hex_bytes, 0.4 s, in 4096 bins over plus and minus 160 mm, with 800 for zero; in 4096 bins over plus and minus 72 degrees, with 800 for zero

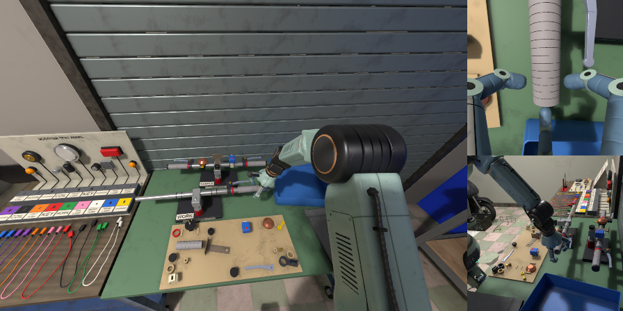R 119 638 495, -32 94 9, 39 4 92, 53, tips 0 -34 136, 30 17 136, -30 18 136. Base. Camera 740, 0 64 77, 100 0 0

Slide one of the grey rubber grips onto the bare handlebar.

82C7F2823800800800B178008457DA7CF7D97D98327D97D9800800800
